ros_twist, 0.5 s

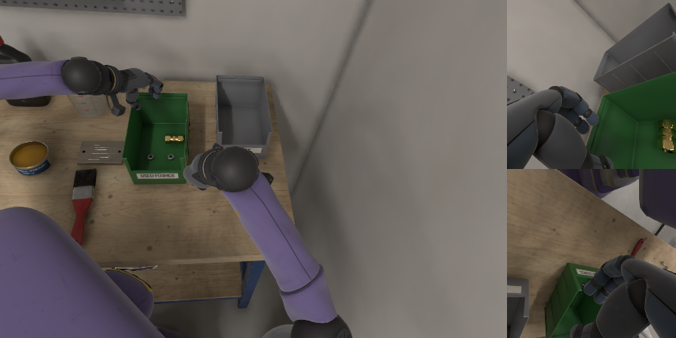R 497 116 1129, 68 64 -36, -62 24 -75, 38, tips 17 13 105, 26 68 106, 7 68 106. L 554 402 1062, 22 14 -97, -98 2 -22, 41, tips 17 -12 105, 26 -69 106, 7 -69 106. Camera 210 -172 1669, 50 30 -81, 64 -76 11

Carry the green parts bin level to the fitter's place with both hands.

right_twist: {linear: {x: 0.008, y: 0.098, z: -0.080}, angular: {x: 0.29, y: 0.89, z: -0.53}}
right_gripper: {position: 0.038}
right_thumb: {thumb_x: 0.000, thumb_y: 0.000, thumb_z: 0.000}
right_index: {index_x: 0.000, index_y: 0.000, index_z: 0.000}
right_middle: {middle_x: 0.000, middle_y: 0.000, middle_z: 0.000}
left_twist: {linear: {x: -0.022, y: 0.041, z: 0.009}, angular: {x: 0.47, y: 0.06, z: -0.75}}
left_gripper: {position: 0.041}
left_thumb: {thumb_x: 0.000, thumb_y: 0.000, thumb_z: 0.000}
left_index: {index_x: 0.000, index_y: 0.000, index_z: 0.000}
left_middle: {middle_x: 0.000, middle_y: 0.000, middle_z: 0.000}
